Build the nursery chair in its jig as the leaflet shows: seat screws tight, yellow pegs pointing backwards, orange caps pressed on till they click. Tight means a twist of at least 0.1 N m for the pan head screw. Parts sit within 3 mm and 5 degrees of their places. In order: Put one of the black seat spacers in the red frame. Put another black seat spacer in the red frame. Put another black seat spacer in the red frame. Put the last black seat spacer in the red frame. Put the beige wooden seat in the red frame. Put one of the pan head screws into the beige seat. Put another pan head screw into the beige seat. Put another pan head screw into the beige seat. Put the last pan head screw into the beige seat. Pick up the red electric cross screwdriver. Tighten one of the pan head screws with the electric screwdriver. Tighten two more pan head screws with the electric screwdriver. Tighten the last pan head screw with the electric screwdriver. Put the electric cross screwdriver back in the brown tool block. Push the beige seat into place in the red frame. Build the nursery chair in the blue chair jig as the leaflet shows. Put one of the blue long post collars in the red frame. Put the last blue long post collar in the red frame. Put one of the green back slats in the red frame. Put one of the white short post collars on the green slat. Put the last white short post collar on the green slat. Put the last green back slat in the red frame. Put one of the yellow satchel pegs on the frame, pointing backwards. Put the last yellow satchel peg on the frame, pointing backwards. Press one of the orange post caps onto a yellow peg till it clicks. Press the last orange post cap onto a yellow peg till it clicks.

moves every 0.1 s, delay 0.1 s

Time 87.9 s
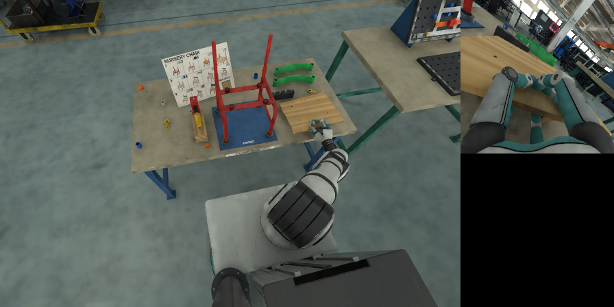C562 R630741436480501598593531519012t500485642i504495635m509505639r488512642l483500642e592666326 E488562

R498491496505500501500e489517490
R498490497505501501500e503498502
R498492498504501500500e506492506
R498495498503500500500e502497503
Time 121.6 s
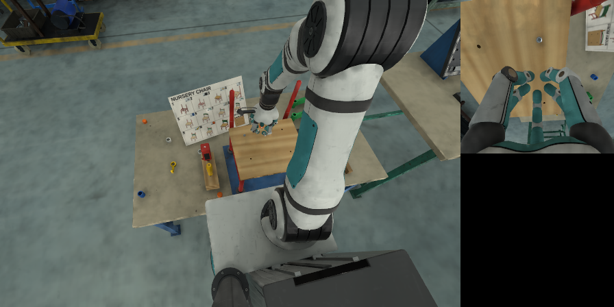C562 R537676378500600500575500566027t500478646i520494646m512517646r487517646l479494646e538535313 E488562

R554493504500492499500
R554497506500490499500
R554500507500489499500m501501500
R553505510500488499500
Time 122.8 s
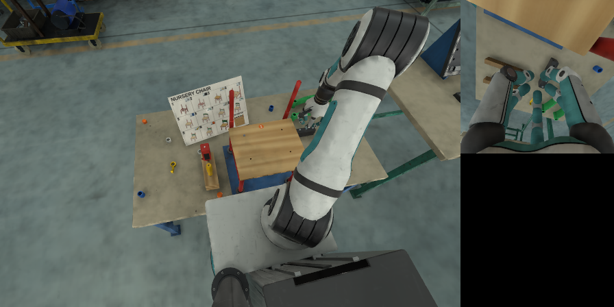C562 R595694399500600499532501595029t500477646i521493646m513518646r487518646l479494646e566554335 E488562

R514542529501489499500l499499500
R511543529501490499500
R508544529501491499500
R507542528501494500500
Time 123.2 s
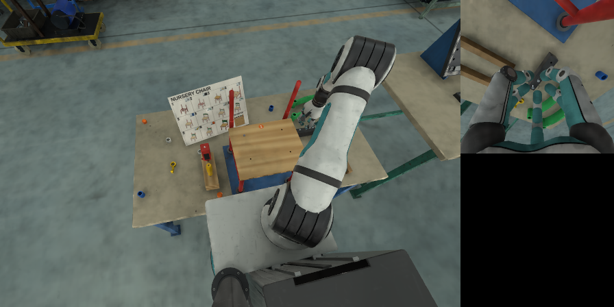C562 R602712412500600499516501599029t500477646i521493646m513518646r487518646l479493646e572573347 E488562

R506539525501497500500
R504530519
R502521512
R500510505
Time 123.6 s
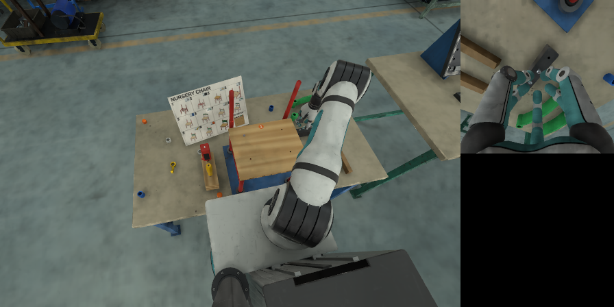C562 R605727421500600499512501599029t500477646i521493646m513518646r487518646l478493646e575593354 E488562

hold
hold
hold
R499499500
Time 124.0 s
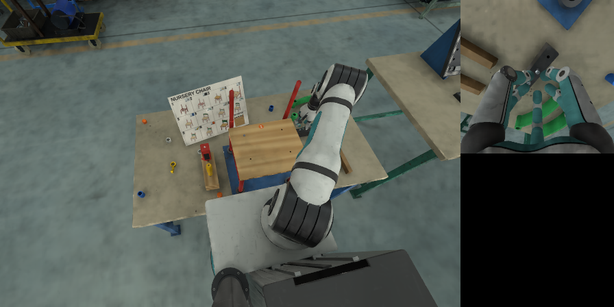C562 R605729422500600500512500599029t500477646i521493646m513518646r487518646l478493646e575596355 E488562

hold
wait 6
R498498499
hold
hold
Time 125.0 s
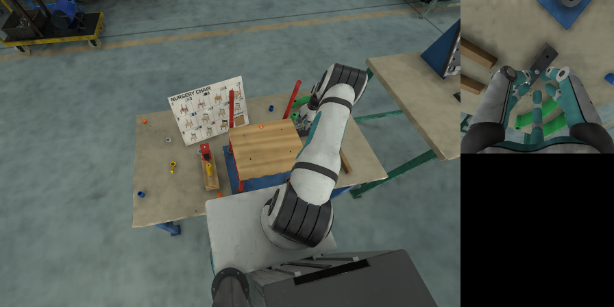C562 R604729422500600500512500599029t500477646i521493646m513518646r487518646l478493646e575596355 E488562

hold
R499508498t500503500i498501500m498498500r501498500l503501500
R498518498t500502499i498501499m499498499r501498499l502501499
R499522498t500505498i494502497m496494497r504494497l507503497
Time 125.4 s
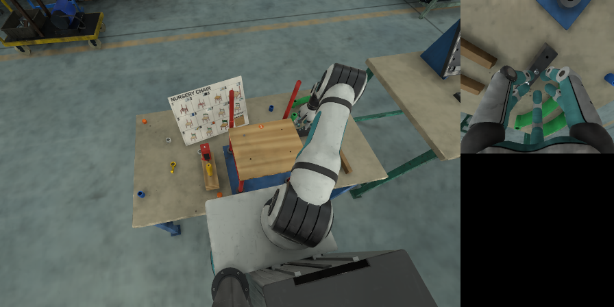C562 R604730422500600500512500599029t500478646i521493646m513518646r487518646l479493646e575597355 E488562

R500520499t500502500i499501500m499499500r501499500l502501500
R500516499t500503501i498501501m499498501r501498501l503501501
R499511499
R499506499t500499500i500500501m500500501r500500501l501500500
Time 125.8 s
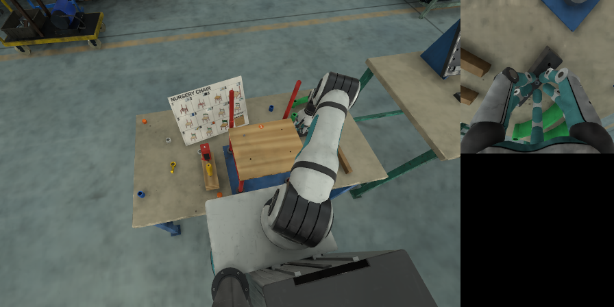C562 R604739422500600500512500599021t500482646i518494646m511515646r489515646l482494646e575604356 E488562

R499503499t500504498i494502497m496495497r504495497l506502497
R500501499t500499500i501500500m500501500r500501500l501500500
R500500499t500503499i496501498m498497498r502497498l504501498
Rt500505498i494502497m496495497r504495497l506502497
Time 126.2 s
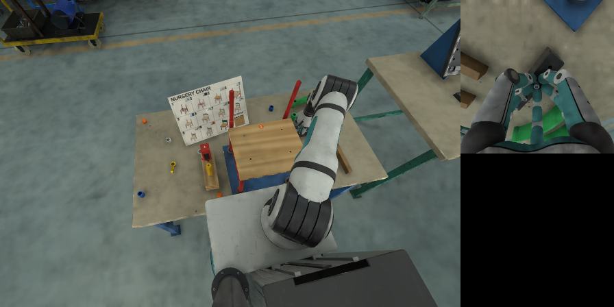C562 R604742422500600500512500599016t500484645i515495645m509512645r491513645l486496645e575606356 E488562

Rt500499501i502499501m501501501r499501501l499500501
Rt500501501i500500502m500500502r500500502l500500502
Rt500501502i501500503m503504503r500500503l495499503
Rt500503501i498501501r501498501l497499501
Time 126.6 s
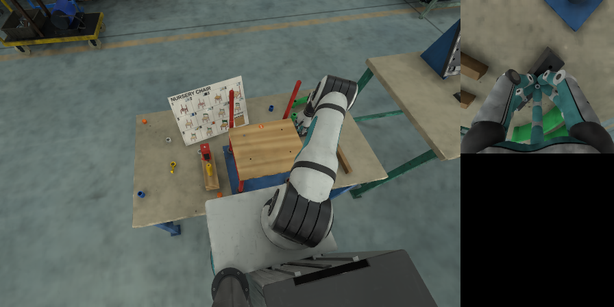C562 R604742422500600500512500599015t500484646i515495645m509512645r491512645l487496646e575606356 E488562

Rt500504500i496501500r503496500
Rt500505500i495501500m501501500r503495500
Rt500505500
Rt500500499i495501500r500500499
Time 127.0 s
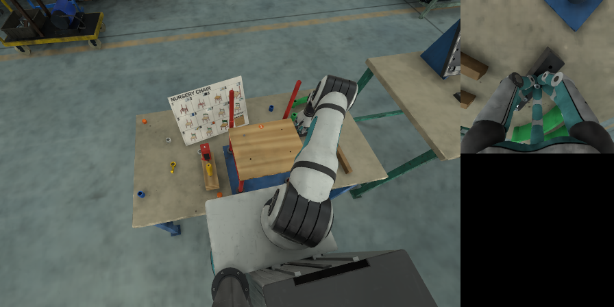C562 R604742422500600500512500599012t500488647i512496647m510514647r493510647l484495647e575606356 E488562

Rt500503498i496501497m497496498r503496497l504501498
Rt500507496i491503494m494492496r506491494l508503496
Rt500508496m494492495r507490493l509503495
Ri492502495r506492494
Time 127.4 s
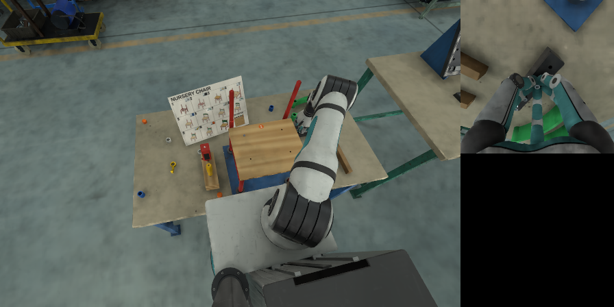C562 R604742422500600500512500599008t500490646i510497646m508512645r494509647l487496645e575606356 E488562

Rm497495497r505493495
hold
Ri495503497
hold
hold
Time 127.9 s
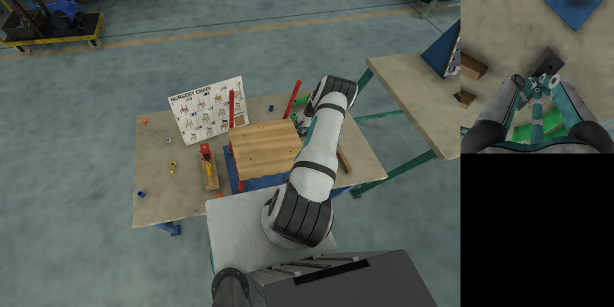C562 R604742422500600500512500599004t500492645i507497645m507510644r495508646l488497644e575606356 E488562

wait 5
Rt500502499i497502498m498498499r503496498l503501499
Rt500499500i499500500m500499500r500499500l501500500
Ri501500500m500501500r500501500l499500500
Ri501500500m501501500
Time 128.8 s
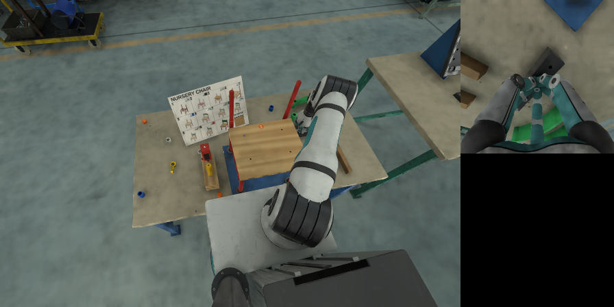C562 R604742422500600500512500599006t500491646i507496645m508510645r494508646l487496645e575606356 E488562

Rt500495500i505499500m502503500r498503499l496499500
Ri505499501m502503501r497503500l497499501
Ri505499501
Rt500498501m500500501r498502501
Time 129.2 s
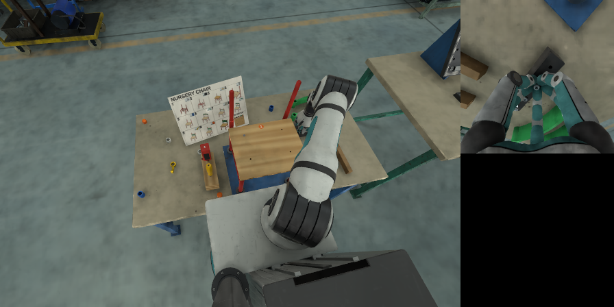C562 R604742422500600500512500599013t500486646i512495645m509513645r492511646l484495645e575606356 E488562

Rt500495501i506499501m502503501r497504501l497498501
Rm501502501l498499501
Rr498503500
hold
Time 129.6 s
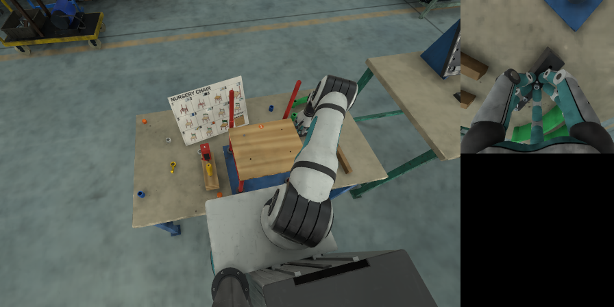C562 R604742422500600500512500599021t500482647i517495646m511515647r489514647l482494647e575606356 E488562

R499495499
R499488499
R501481500t500499500i501499500m501501500r499501500l499500500
R505477501
